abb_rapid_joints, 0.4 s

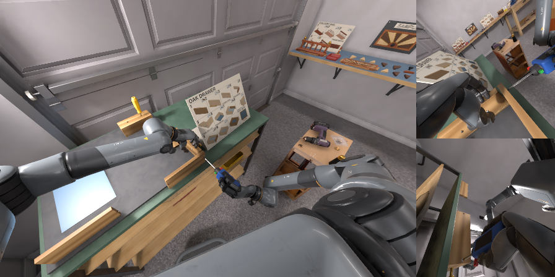R joints 19 66 -84 83 -141 -84 122, 358 -189 36, 90 43 9, -41 76 50, 36, tips 12 19 122, 26 69 125, 6 75 125, -14 64 120. L joints 68 40 -82 100 70 -34 8, 539 -84 99, 2 -9 -100, -35 93 -9, 30, tips 17 -24 123, 26 -70 124, 6 -71 124, -15 -70 121. Torso joints 723. Base. Camera 116 -26 636, 63 -22 -75, -33 -94 0
T_ROB_R: MoveAbsJ [19.4,66.2,-83.7,83.0,-141.0,-84.0,122.0], vmax, fine, tool0;
T_ROB_R: g_MoveTo 35.9;
T_ROB_R: Set_thumb [11.7,19.4,122.4];
T_ROB_R: Set_index [25.5,69.0,124.6];
T_ROB_R: Set_middle [5.6,74.6,124.7];
T_ROB_R: Set_ring [-14.1,64.0,120.0];
T_ROB_L: MoveAbsJ [67.6,40.0,-82.0,99.9,69.6,-34.0,8.4], vmax, fine, tool0;
T_ROB_L: g_MoveTo 29.8;
T_ROB_L: Set_thumb [16.9,-23.7,123.4];
T_ROB_L: Set_index [25.6,-69.5,124.4];
T_ROB_L: Set_middle [5.6,-70.5,124.3];
T_ROB_L: Set_ring [-14.7,-70.5,120.8];
Set_torso [722.8];
Set_base [0.0,0.0,0.0];

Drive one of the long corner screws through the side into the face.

T_ROB_R: MoveAbsJ [20.5,65.6,-83.3,82.4,-140.2,-82.9,123.5], vmax, fine, tool0;
T_ROB_R: g_MoveTo 20.5;
T_ROB_R: Set_thumb [21.5,64.4,105.3];
T_ROB_R: Set_index [23.7,42.7,114.6];
T_ROB_R: Set_middle [5.6,57.5,118.8];
T_ROB_R: Set_ring [-13.1,58.0,118.0];
T_ROB_L: MoveAbsJ [67.5,37.7,-83.5,96.3,73.7,-35.1,5.3], vmax, fine, tool0;
T_ROB_L: g_MoveTo 36.0;
T_ROB_L: Set_thumb [16.8,-23.8,123.4];
T_ROB_L: Set_index [25.6,-71.5,125.4];
T_ROB_L: Set_middle [5.6,-80.8,130.3];
T_ROB_L: Set_ring [-14.6,-70.4,120.8];
Set_torso [721.5];
Set_base [0.1,0.0,0.0];
